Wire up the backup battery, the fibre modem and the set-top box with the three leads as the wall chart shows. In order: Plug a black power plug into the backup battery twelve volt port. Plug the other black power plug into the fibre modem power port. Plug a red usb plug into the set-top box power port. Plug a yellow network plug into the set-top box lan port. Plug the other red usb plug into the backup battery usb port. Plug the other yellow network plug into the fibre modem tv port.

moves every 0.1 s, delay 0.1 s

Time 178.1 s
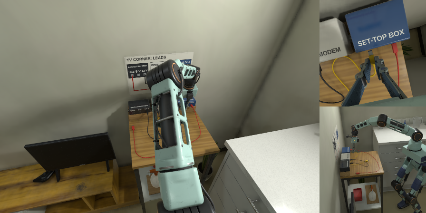C539 R536652440496598517598500522014e504554353

R498501508
R497500509501499500500
R496500510502499500500
R496499510503500500500
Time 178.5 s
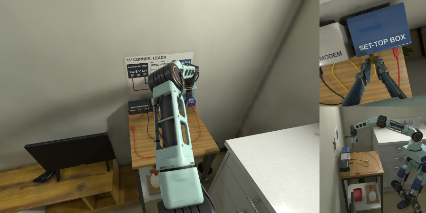C539 R536652442496599516597500523014e505557354

R495499512
R495499511503500501500
hold
R496499508
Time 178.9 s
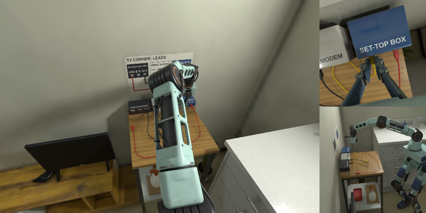C539 R535652443496598517598500522014e505557354

hold
R497499507
R499500503501499500500
R501500498499499500500
R501500497499500500500
hold
